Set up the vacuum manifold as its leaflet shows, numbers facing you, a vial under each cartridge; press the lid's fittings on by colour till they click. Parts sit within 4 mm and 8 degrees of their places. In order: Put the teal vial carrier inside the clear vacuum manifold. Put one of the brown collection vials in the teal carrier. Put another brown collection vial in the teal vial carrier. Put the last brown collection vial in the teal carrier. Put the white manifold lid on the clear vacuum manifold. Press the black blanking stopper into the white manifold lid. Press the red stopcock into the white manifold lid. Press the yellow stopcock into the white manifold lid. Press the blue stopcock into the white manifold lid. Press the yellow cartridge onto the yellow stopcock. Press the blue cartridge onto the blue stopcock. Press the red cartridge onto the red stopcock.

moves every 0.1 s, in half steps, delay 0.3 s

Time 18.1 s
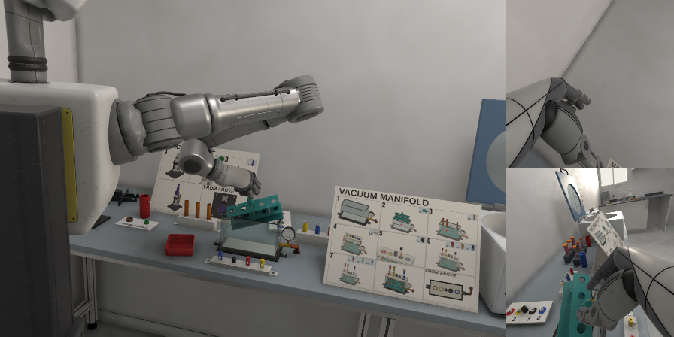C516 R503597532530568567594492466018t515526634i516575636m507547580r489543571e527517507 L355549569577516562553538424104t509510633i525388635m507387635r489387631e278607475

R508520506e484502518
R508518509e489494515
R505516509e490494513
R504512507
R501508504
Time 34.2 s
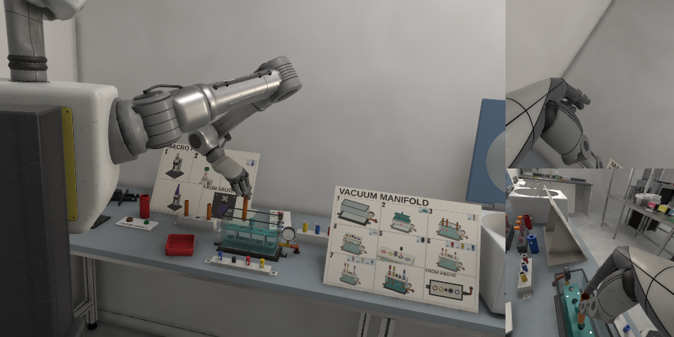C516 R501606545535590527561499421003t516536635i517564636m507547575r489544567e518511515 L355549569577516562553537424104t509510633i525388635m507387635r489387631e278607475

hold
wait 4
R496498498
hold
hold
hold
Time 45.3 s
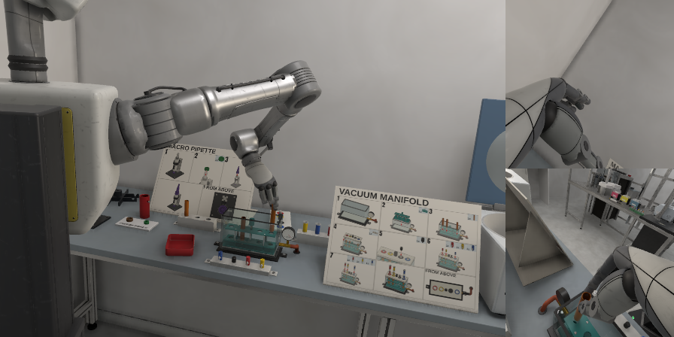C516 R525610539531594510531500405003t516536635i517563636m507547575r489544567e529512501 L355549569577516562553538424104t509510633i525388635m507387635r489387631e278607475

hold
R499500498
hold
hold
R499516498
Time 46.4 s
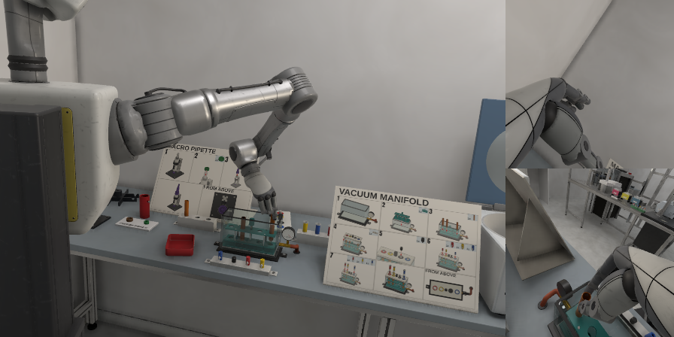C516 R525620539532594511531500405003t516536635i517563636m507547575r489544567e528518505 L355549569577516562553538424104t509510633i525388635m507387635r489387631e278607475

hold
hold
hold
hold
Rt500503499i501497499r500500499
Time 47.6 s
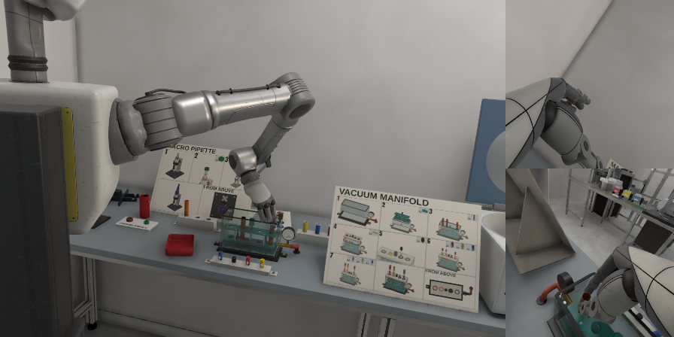C516 R525625539532594511531500405005t516534635i517564636m507547575r489544567e527520507 L355549569577516562553538424104t509510633i525388635m507387635r489387631e278607475

Rt500497500r500499502
Rt500499499i499506500m500500502r500499503
Ri499506500m500500502
Ri499507500m500500502r500500502
R499494496m500500502
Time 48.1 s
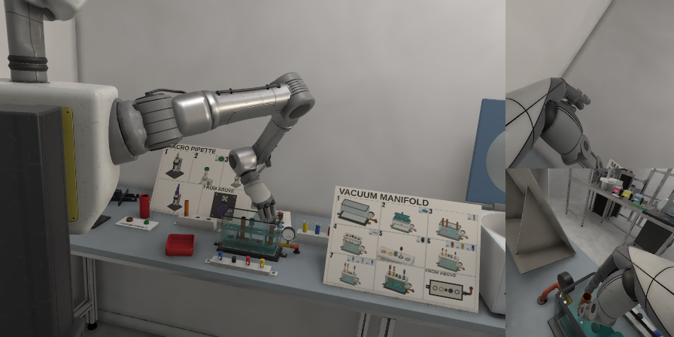C516 R525625539532594511531500405010t515530635i517566635m507547577r489544569e527520507 L355549569577516562553538424104t509510633i525388635m507387635r489387631e278607475

R498480494i498508501m500500502
R496464495i498508501
R488448502501498502500i498507501
R476440512500494503500i500500501
R447452530497488505500i500497500e479478522
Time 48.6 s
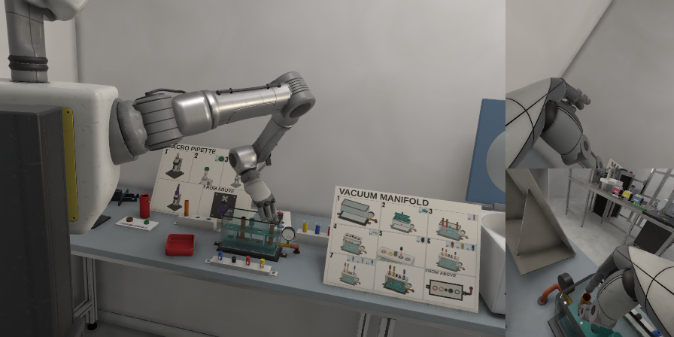C516 R525622539532594511531500405013t515531634i516572635m507547580r489544571e528518505 L355549569577516562553538424104t509510633i525388635m507387635r489387631e278607475

R422470546495484507500i501495500
R406484556496482508500
R405492557496482508500
R406496556495482509500
R405500555495482509500
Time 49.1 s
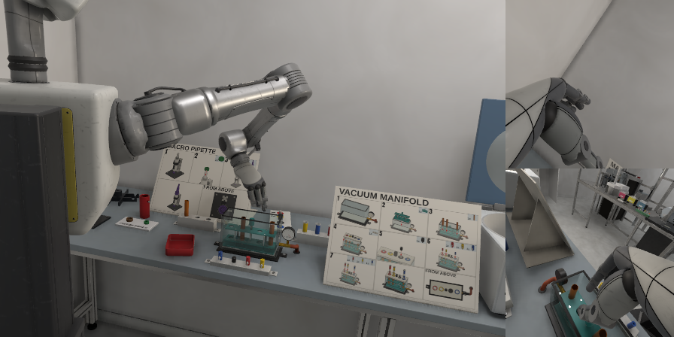C516 R510612548526596512541500409012t515530634i516571636m507547580r489544571e522514511 L355549569577516562553537424104t509510633i525388635m507387635r489387631e278607475

R405502555495480509500
R405506555496480508500e430512560
R406508556496482508500t500501500
R406508556496482508500
R408510555495480509500
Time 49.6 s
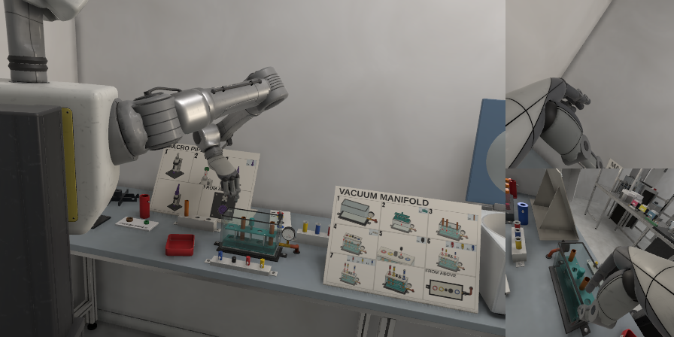C516 R486613562516598510556499417012t515530634i517570636m507547580r489544571e507517527 L355549569577516562553538424104t509510633i525388635m507387635r489387631e278607475

R409514554495480509500
R413518551496482508500
R416520548495482507500
R425522544497484505500
R438526538497486505500
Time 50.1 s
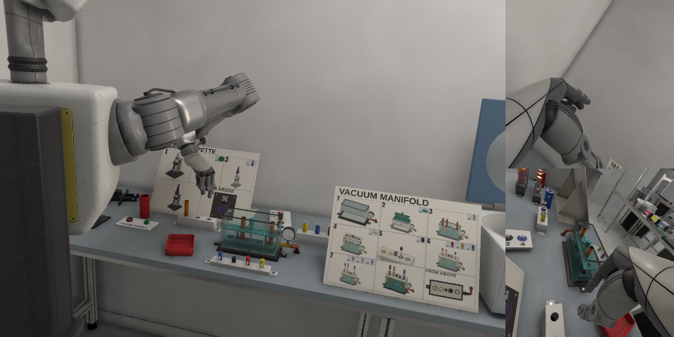C516 R462616577508599506568499427011t515531634i517570636m507547580r489544571e487524539 L354549569577516562553537424104t509510633i525388635m507387635r489387631e278607475

R459534526498490504500
R477538513500492503500
R493536504
R500526500
R502514499
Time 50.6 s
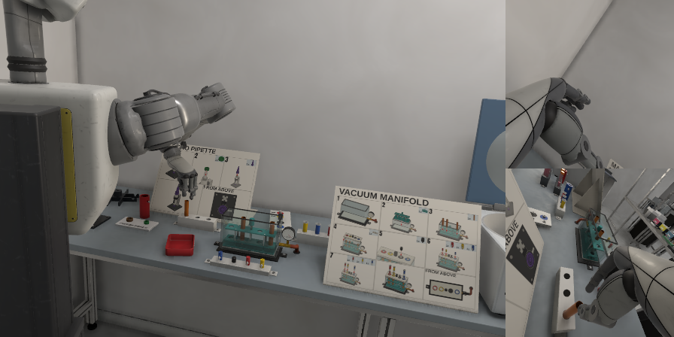C516 R447624586504600503576499435011t515531634i517570636m507547580r489544571e472533545 L354549569577516562553537424104t509510633i525388635m507387635r489387631e278607475

hold
R500500497
hold
hold
hold
hold
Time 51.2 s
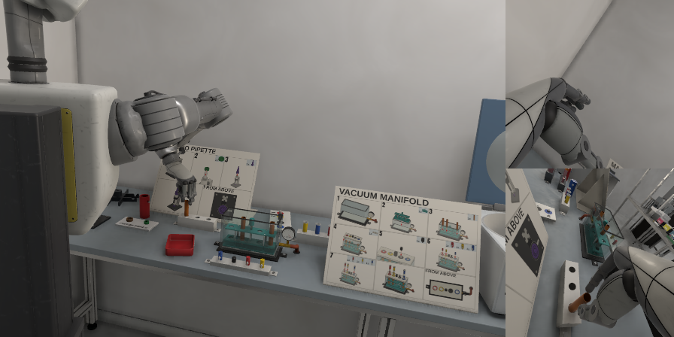C516 R447628586503600503576500436011t515531634i517570636m507547580r489544571e471535545 L354549569577516562553537424104t509510633i525388635m507387635r489387631e278607475

R503498497
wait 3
R500500497t500503500i500496500
Rt500504500i500494500
R500500497t501504500i501494500
Rt501504500i501494500
Rt501504500i501494500
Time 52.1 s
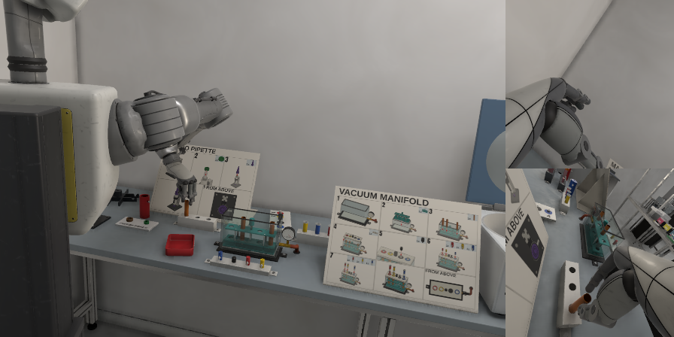C516 R447629586503600503576500435009t516533634i517568636m507547580r489544571e472536545 L354549569577516562553537424104t509510633i525388635m507387635r489387631e278607475

Rt500502499i500496498m500500499
Rt500503499i500496498m500500497r500500498
R500500497r500500497
Ri500498499m500500496r500500497
R500496497r500501497
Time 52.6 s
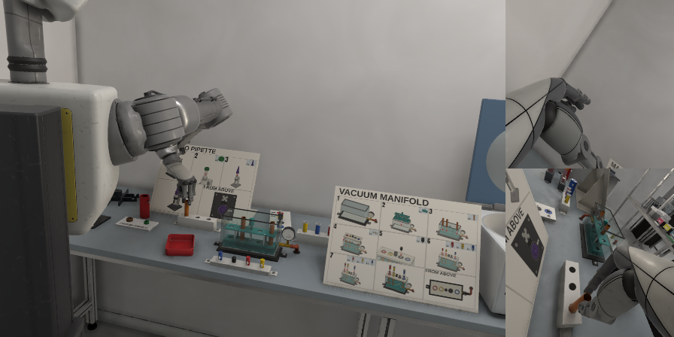C516 R447629586503600504576500436004t516534634i517563636m507547580r489544571e472536545 L354549569577516562553538424104t509510633i525388635m507387635r489387631e278607475

R500482497
R500466497
R500446497500502500500
R505428493500508500500
R519418482500520500500
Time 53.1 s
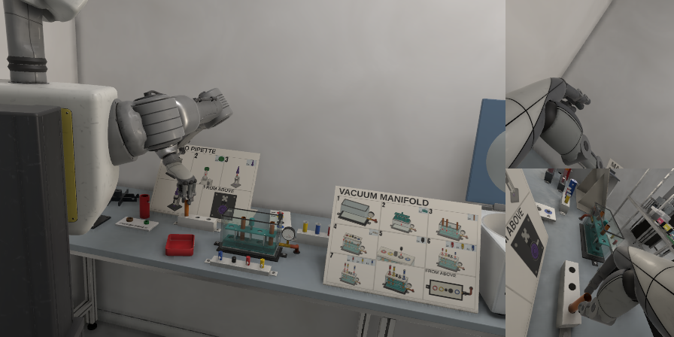C516 R447627586503600503576500436004t516535634i517563635m507548576r489545567e472534545 L354549569577516562553537424104t509510633i525388635m507387635r489387631e278607475

R534414469500530500500
R551424455498538501500e564456474
R564434445498540501500e573458466
R571446439498540501500
R573454438497538500500
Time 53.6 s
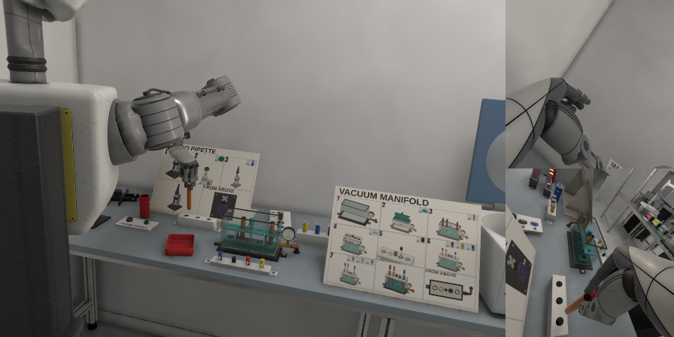C516 R451608582504600504566500425004t516535634i517563635m507547576r489545567e483522541 L354549569577516562553537424104t509510633i525388635m507387635r489387631e278607475

R576462435497538500500
R576468432497540500500
R579474430497540500500
R579480430497538500500
R579492430498538501500
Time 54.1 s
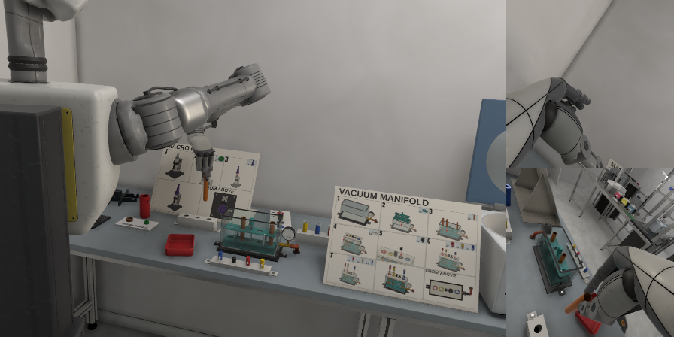C516 R470596567504600503537501407004t516535634i517563635m507547576r489545567e506513527 L354549569577516562553538424104t509510633i525388635m507387635r489387631e278607475

R573504435498536501500
R553528451497528500500
R528550472499518498500
R510558490499510498500e499520508
R500554497
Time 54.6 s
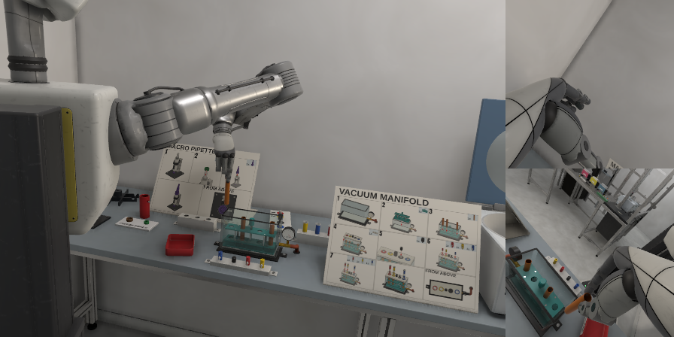C516 R489594550504600501505501400004t516535634i517563635m507547576r489545567e523513509 L355549569577516562553538424104t509510633i525388635m507387635r489387631e278607475

R497540497
R499528496
R500512497
R499504498
hold
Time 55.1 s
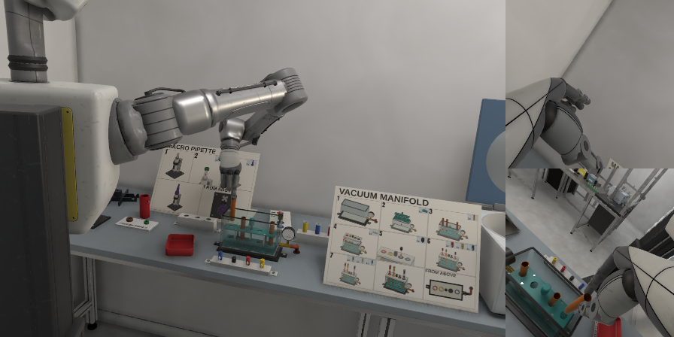C516 R492607548505600499499499400004t516535634i517563635m507547576r489545567e523517511 L355549569577516562553537424104t509510633i525388635m507387635r489387631e278607475

hold
hold
hold
hold
hold
R496498498
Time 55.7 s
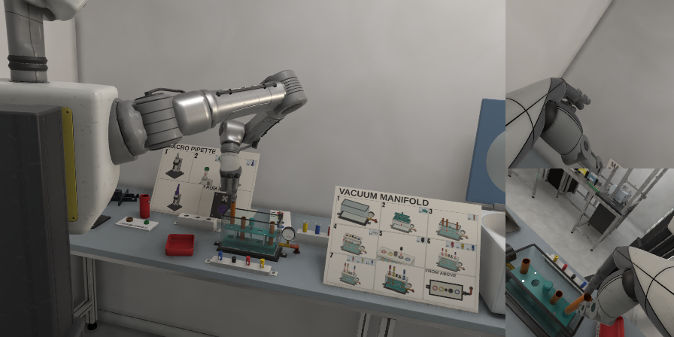C516 R492609548505600500499500400004t516535634i517563635m507547576r489545567e523518512 L355549569577516562553538424104t509510633i525388635m507387635r489387631e278607475

hold
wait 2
R498504494506500501500
R496510493510500500500
R498512494
R497512497
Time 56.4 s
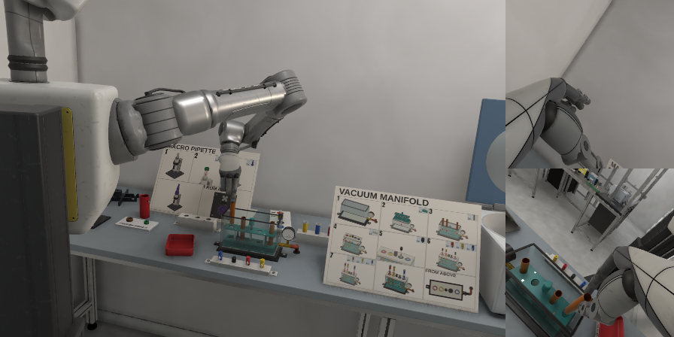C516 R491609548505600500499500400004t516535634i517563635m507547576r489545567e523518511 L355549569577516562553538424104t509510633i525388635m507387635r489387631e278607475

R499512498
R499512498
hold
R499502496
hold
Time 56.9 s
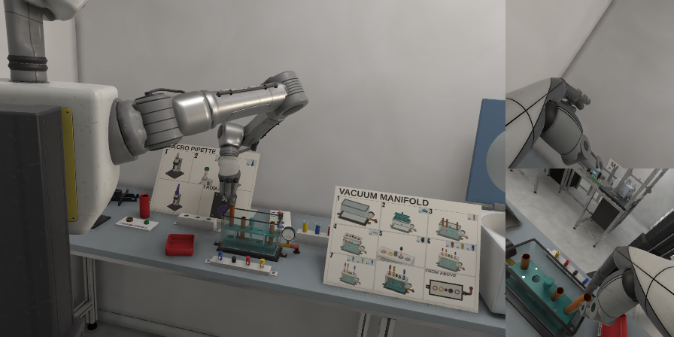C516 R491612548505600504499504400004t516535634i517563635m507547576r489545567e524519511 L355549569577516562553538424104t509510633i525388635m507387635r489387631e278607475

hold
R499514498
R497532500
R499542498
R499540498
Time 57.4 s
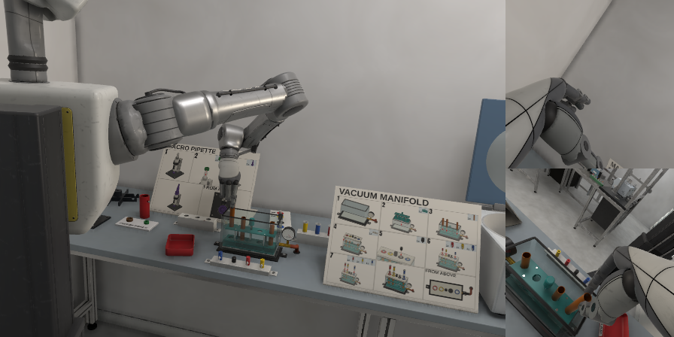C516 R491613548505600504499504400004t516535634i517563635m507547576r489545567e524520512 L355549569577516562553538424104t509510633i525388635m507387635r489387631e278607475

R499534498502500499500
R497524497
R497512497
hold
hold
